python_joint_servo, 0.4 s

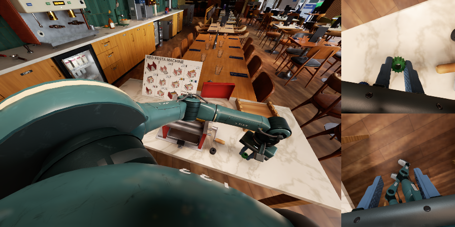R joints 76 107 -68 131 -81 95 -100, 256 -425 253, -3 0 -100, -82 -57 3, 59. L joints 64 7 -78 69 -117 89 59, 494 0 54, -1 1 -100, 2 100 1, 23. Torso joints 489. Base. Head 48 46. Camera 83 60 568, 46 52 -72, 75 -66 0
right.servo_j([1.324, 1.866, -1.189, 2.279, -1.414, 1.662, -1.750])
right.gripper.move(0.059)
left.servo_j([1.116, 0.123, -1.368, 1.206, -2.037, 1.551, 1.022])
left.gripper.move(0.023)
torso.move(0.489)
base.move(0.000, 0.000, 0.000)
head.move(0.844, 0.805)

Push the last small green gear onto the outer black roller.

right.servo_j([1.320, 1.850, -1.188, 2.269, -1.418, 1.667, -1.743])
left.servo_j([1.116, 0.116, -1.368, 1.187, -2.035, 1.546, 1.010])
left.gripper.move(0.000)
base.move(0.010, 0.001, -0.002)
head.move(0.842, 0.805)
